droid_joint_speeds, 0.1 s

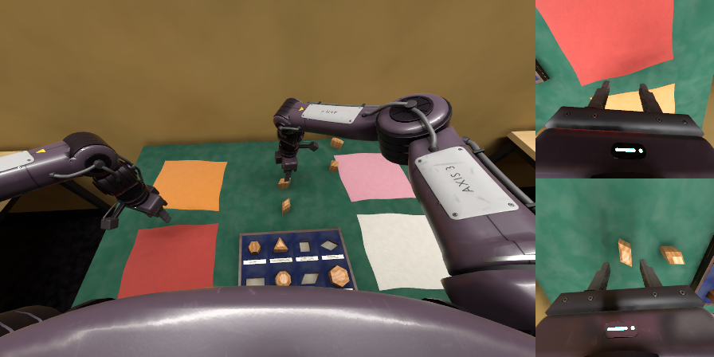R joints 90 5 -121 56 -63 16 47, 587 -69 899, 1 0 -100, -99 -14 -1, 53. L joints 107 75 -125 116 -72 -4 112, 379 350 943, 0 0 -100, 30 95 0, 53. Torso joints 804. Base. Head 0 54. Camera 129 2 1504, 58 0 -82, 0 -100 0

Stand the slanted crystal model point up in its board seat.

[-0.02, 0.01, 0.00, 0.01, 0.02, -0.02, 0.00, 0.52, 0.00, 0.00, 0.00, 0.00, 0.00, 0.00, 0.00, 0.52, 0.000, 0.000, 0.000, 0.00, 0.00, 0.00]
